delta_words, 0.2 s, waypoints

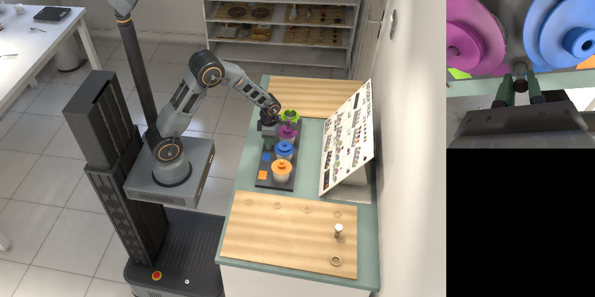R 100 1192 1147, 1 100 0, -14 0 -99, 25. Base. Camera 1268, -6 73 68, 100 8 0

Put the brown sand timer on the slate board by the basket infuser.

R right 0 open 15 B500500500
